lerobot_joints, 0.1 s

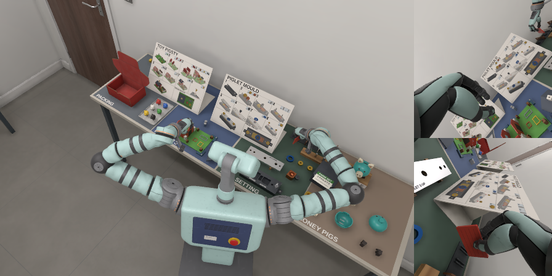R joints 57 95 -33 106 110 -54 -13, 584 -356 145, 36 -18 -92, 62 78 9, 0, tips 13 34 104, 17 46 105, 4 45 105. L joints 81 106 -8 140 121 -80 67, 400 200 332, 41 -5 -91, -80 46 -39, 13, tips 13 -27 105, 18 -52 105, 3 -52 106. Torso joints 134. Base. Camera -459 20 1420, 60 6 -80, 13 -99 2
{"right_j1.pos": 57.3, "right_j2.pos": 95.3, "right_j3.pos": -32.5, "right_j4.pos": 106.1, "right_j5.pos": 109.8, "right_j6.pos": -54.2, "right_j7.pos": -13.1, "right_grip.pos": 0, "right_thumb_x.pos": 13.0, "right_thumb_y.pos": 34.2, "right_thumb_z.pos": 104.4, "right_index_x.pos": 17.1, "right_index_y.pos": 45.7, "right_index_z.pos": 104.9, "right_middle_x.pos": 3.6, "right_middle_y.pos": 45.4, "right_middle_z.pos": 105.4, "left_j1.pos": 80.6, "left_j2.pos": 106.5, "left_j3.pos": -8.2, "left_j4.pos": 139.8, "left_j5.pos": 120.9, "left_j6.pos": -80.5, "left_j7.pos": 66.7, "left_grip.pos": 16, "left_thumb_x.pos": 12.5, "left_thumb_y.pos": -26.6, "left_thumb_z.pos": 104.5, "left_index_x.pos": 17.6, "left_index_y.pos": -52.3, "left_index_z.pos": 105.1, "left_middle_x.pos": 3.1, "left_middle_y.pos": -52.4, "left_middle_z.pos": 105.5, "t1.pos": 133.7, "forward.pos": 0.0, "left.pos": 0.0, "turn_left.pos": 0.0}

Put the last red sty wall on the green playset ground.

{"right_j1.pos": 64.3, "right_j2.pos": 94.6, "right_j3.pos": -34.6, "right_j4.pos": 115.9, "right_j5.pos": 99.6, "right_j6.pos": -60.8, "right_j7.pos": 9.9, "right_grip.pos": 1, "right_thumb_x.pos": 15.0, "right_thumb_y.pos": 51.2, "right_thumb_z.pos": 97.4, "right_index_x.pos": 16.9, "right_index_y.pos": 35.5, "right_index_z.pos": 100.6, "right_middle_x.pos": 4.1, "right_middle_y.pos": 39.2, "right_middle_z.pos": 102.4, "left_j1.pos": 80.6, "left_j2.pos": 106.4, "left_j3.pos": -8.2, "left_j4.pos": 139.8, "left_j5.pos": 120.8, "left_j6.pos": -80.5, "left_j7.pos": 66.7, "left_grip.pos": 16, "left_thumb_x.pos": 12.5, "left_thumb_y.pos": -26.7, "left_thumb_z.pos": 104.5, "left_index_x.pos": 17.6, "left_index_y.pos": -52.3, "left_index_z.pos": 105.1, "left_middle_x.pos": 3.1, "left_middle_y.pos": -52.9, "left_middle_z.pos": 105.6, "t1.pos": 133.7, "forward.pos": 0.0, "left.pos": 0.0, "turn_left.pos": 0.0}
